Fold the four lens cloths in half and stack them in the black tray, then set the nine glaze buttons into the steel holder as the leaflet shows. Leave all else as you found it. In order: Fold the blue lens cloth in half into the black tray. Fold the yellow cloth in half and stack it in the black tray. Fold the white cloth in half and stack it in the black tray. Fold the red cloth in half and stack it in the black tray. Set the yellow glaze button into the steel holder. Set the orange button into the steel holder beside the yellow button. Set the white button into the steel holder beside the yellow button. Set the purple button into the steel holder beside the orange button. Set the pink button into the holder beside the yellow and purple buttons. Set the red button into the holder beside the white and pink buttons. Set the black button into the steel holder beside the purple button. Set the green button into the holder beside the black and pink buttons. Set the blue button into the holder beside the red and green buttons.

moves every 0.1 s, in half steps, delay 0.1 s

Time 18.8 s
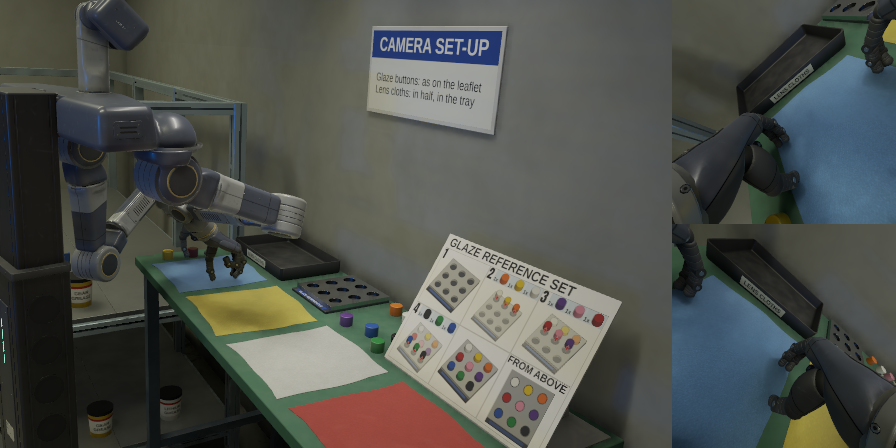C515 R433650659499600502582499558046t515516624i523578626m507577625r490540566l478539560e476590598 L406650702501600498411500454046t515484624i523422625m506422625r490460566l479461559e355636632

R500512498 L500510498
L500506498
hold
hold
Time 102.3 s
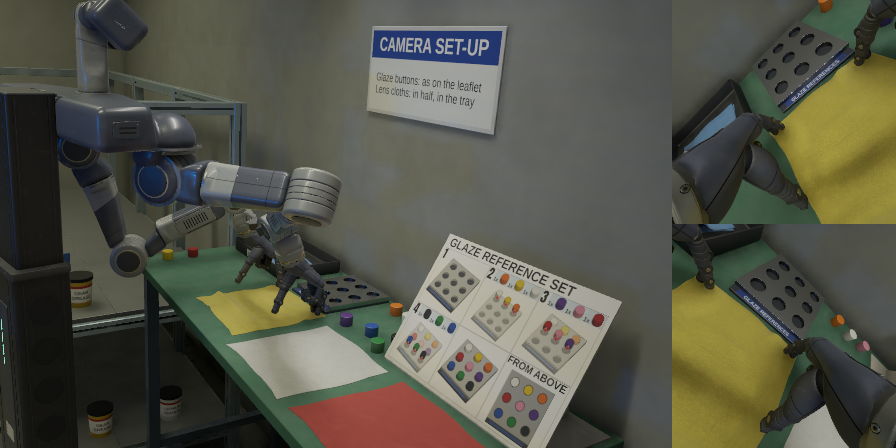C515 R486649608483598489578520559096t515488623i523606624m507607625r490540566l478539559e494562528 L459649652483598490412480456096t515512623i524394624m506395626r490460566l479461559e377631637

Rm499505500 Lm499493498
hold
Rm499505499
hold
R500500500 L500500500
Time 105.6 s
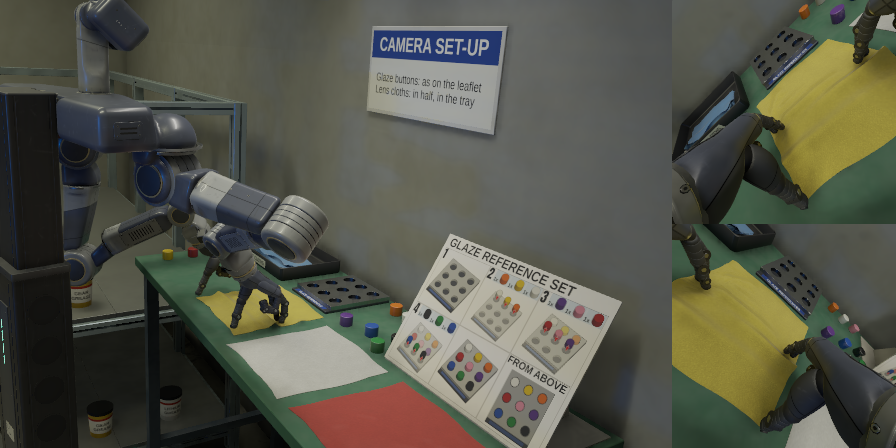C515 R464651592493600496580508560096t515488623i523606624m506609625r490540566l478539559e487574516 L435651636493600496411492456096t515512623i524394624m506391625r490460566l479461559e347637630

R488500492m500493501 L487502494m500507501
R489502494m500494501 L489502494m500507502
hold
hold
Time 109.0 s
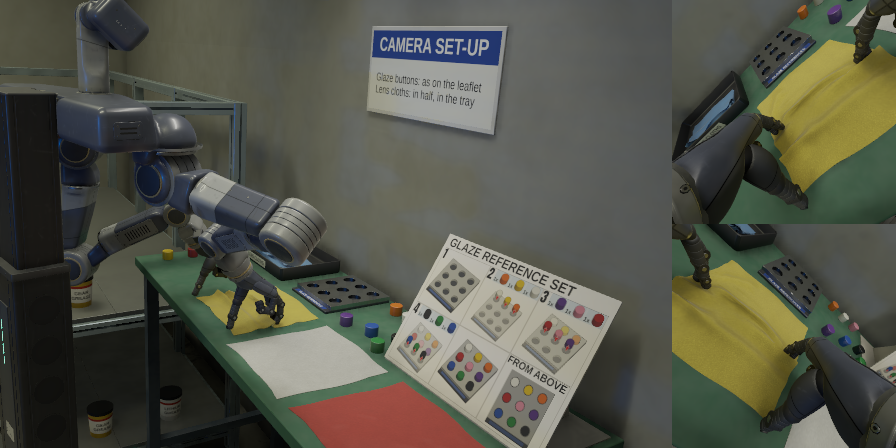C515 R462651591493600496580508559096t515488623i523606624m506605625r490540566l478539559e486575515 L434651635493600496411492456096t515512623i524394624m506394625r490460566l479461559e346637630

R498490500m500497501 L498492500
R500486502m500499500 L500486502
R500484502t500503501i500497501 L500484502500498498500t500498501i500505502
R501486504502502500500 L502488502t500493502i500507502m500501500r500500499l500500499
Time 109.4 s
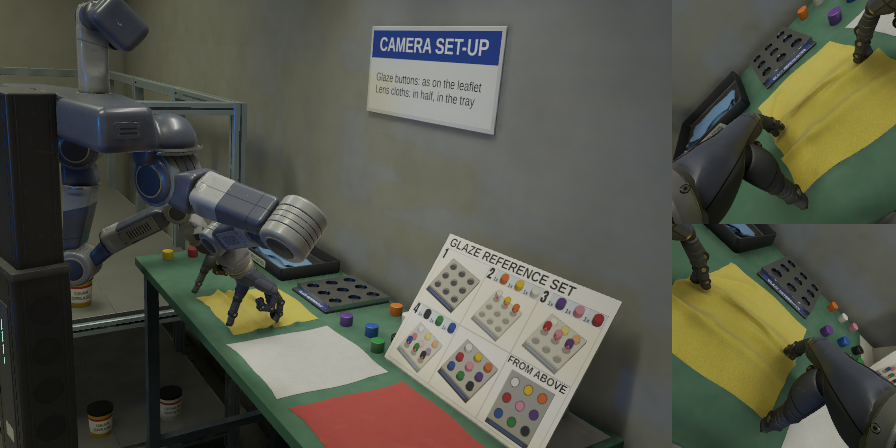C515 R462649591493600496580508559096t515488623i523606624m506603626r490540566l478539559e487573515 L434649636493600495411492455096t515512623i524395625m506398626r490460566l479461559e348637630

R501490504504504499500t500506502i500495501e500496500 L504490501499496496500t500496501i500504501m500501499r500500501l500500501
R501492504506504497500t500512502i500495501m500497500r500500499 L504492501499496494500t500494501m500500499r500500501l500500501
R501492506506504497500t500506501i500494501m500496500r499500500 L504494501499496494500t500484502i500505501m500505500r500500499l500500499
R503494506506504499500i500496500m500495500 L506494501499496496500t500498500i500502500m500501500r499500500l501500500
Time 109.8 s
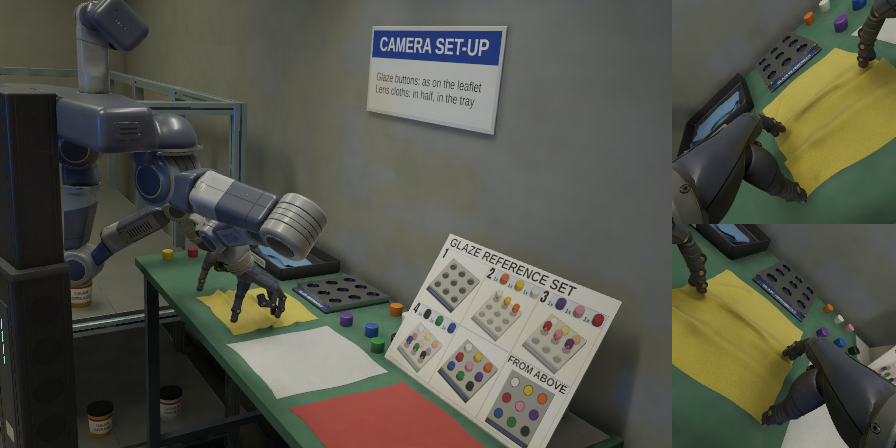C515 R463647592494600499582506557086t515499625i523599626m506600625r490540566l478539559e486573514 L435647636497600495412495453087t515502625i524401626m506399626r490460566l479461560e348637630

R505494505506504499500t500501499i500496500m500495500 L507494503499496496500t500489501i500506501m500507500r500500498l500500499
R505494505504504497500i500497500m500495500 L507494505499496494500t500505499i500498499m500501500r500500501l500500501
R505494505504504497500t500503500i500497500m500495500r501500500 L507494505499496494500t500500499i500501499m500504500
R507496507506504499500t500504500i500497500m500495500 L507496505499496496500i500501499m500503500
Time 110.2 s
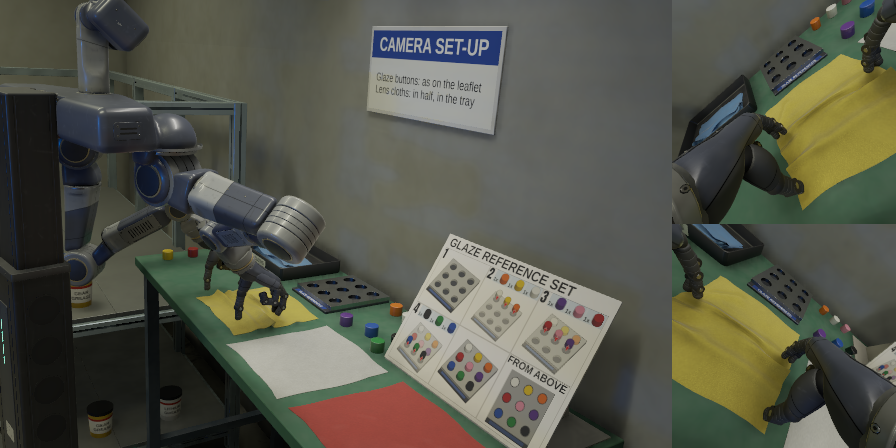C515 R465646594495600503583503555079t515500624i523594626m506594625r490540566l478539559e486574513 L438646637500600494413497450081t515500625i524403626m506404626r490460566l478461560e349637630

R507498507506504499500t500505500i500492500m500495500 L509498506499496494500t500499499i500503499m500504499
R507498505504504497500i500497500m500495500 L509498506499496494500t500497500i500504500m500504500
R507498507504504497500t500504500i500492500m500495500 L507498507499498496500t500496500i500505500m500505500
R510498508t500504500i500497500m500495500 L507498507501498496500t500495500i500506500m500505500
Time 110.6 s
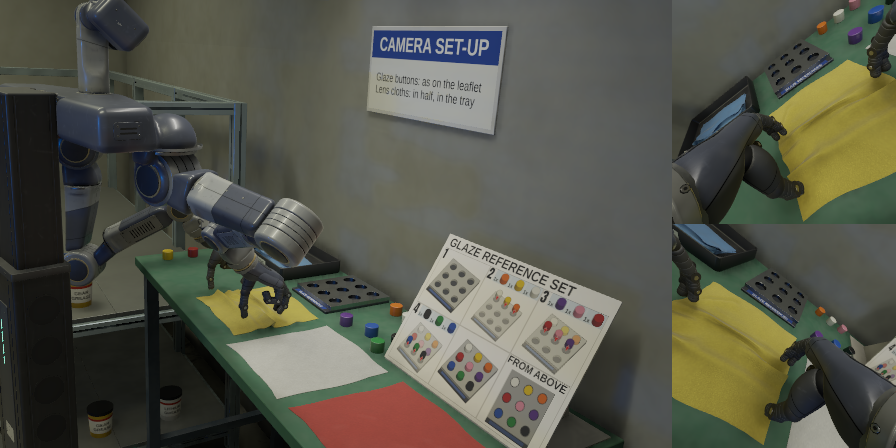C515 R467645595496600507585500553067t515505625i523588626m506588625r490540566l478539559e485575512 L440646638504600493415500448073t515497625i524409625m506409625r490460566l478461560e350637630

R512498508t500510500i500491500m500495500 L509498506i500505500m500505500
R512498510502500498500t500504500i501497500m500495500 L511498506501500496500t500496500i500505500m500505500
R514500510t500508500i501492500m500489500 L512500510t500496500i500505500m500505500
R514500510502500498500t500503500m500495500e505494507 L512500510502500498500t500496500i500505500m500505500
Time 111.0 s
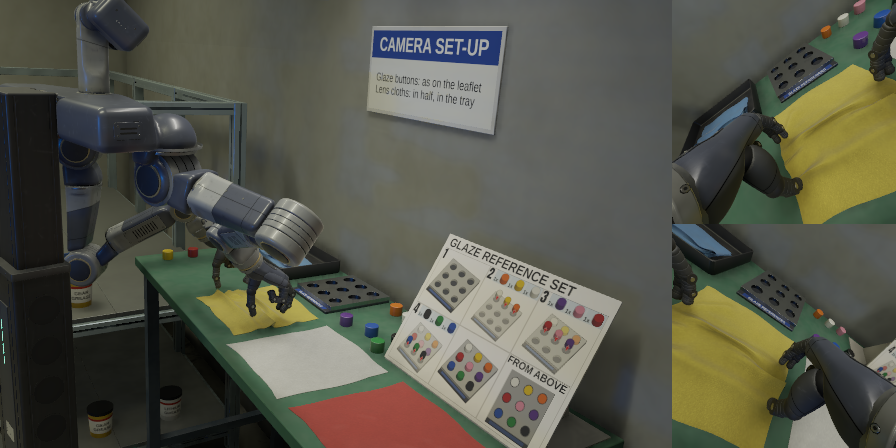C515 R470645597497600508585499552052t515513625i524580626m506580626r490540566l478539559e485574513 L443646640506600494415502448061t515492624i524415625m506416625r490460566l478461560e351637630

R514500510t500503500i500494500m500495500 L512500508502500498500t500496500i500505500m500505500
R505504505t500503500m500497500 L505504505502500498500t500496500i500504500
R500508500t500504500 L500508502t500496500
R498512498t500503499i500498499 L496512499t500492499i500504500m500504499r500500499l500500499
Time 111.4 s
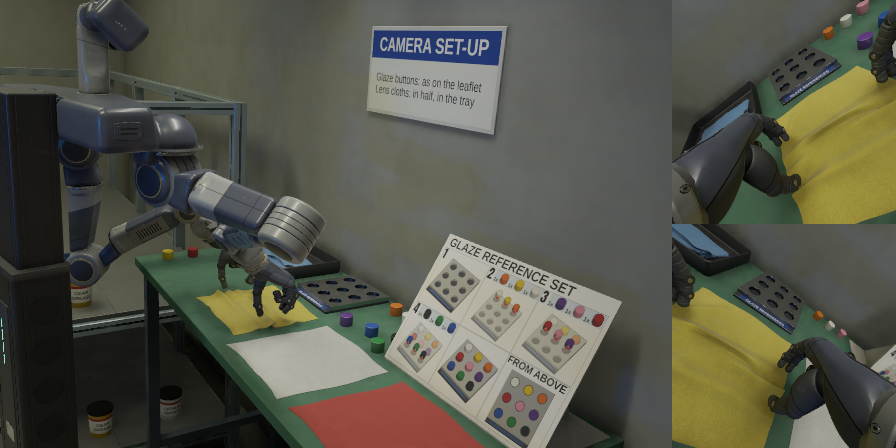C515 R472647599498600508585498552042t515517625i524574626m506574625r490540566l478539559e486574513 L445647641507600495415504448052t515487624i524421625m506421625r490460566l478461560e352637630

R496514501t500509499i499495499m500495499r500500498l501500499 L496514499t500499500i500501500m500501500r500500499l501500500
R496516501t500501500i500500499m501500500r499500500l500500501 L498516500t499500500r500499500
R498516500i500502500m500501500l500500501 L498518500r500500501
R498514500r500500501 L498516500
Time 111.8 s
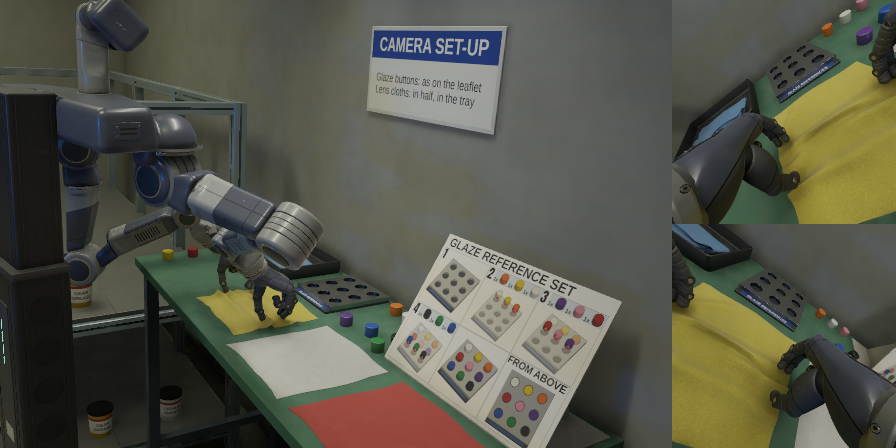C515 R472650599498600508585498552037t515521624i524573625m507573625r490540566l478539560e485577513 L445650641507600495415504448048t515485624i524422625m506422625r490460566l479461560e349637630

R498512500 L498512500
R498510498 L496510501
R498506498 L496508501
hold
